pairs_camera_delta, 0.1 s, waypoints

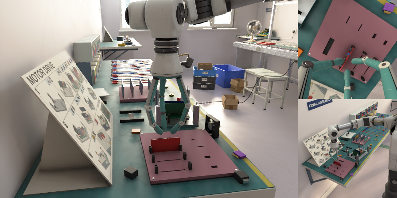R 46 79 632, 2 96 29, 13 28 -95, 24, tips 0 -18 200, 16 10 200, -16 9 199. Base. Camera 361, -1 -95 -32

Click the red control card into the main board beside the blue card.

position x=+0 y=+3 z=+1 rotation rx=+0.0 ry=-0.2 rz=+0.1 grip=-1 thumb thumb_x=+0 thumb_y=+0 thumb_z=+0 index index_x=+0 index_y=+0 index_z=+0 middle middle_x=+0 middle_y=+0 middle_z=+0 | base forward=+0 left=+0 turn_left=+0.0
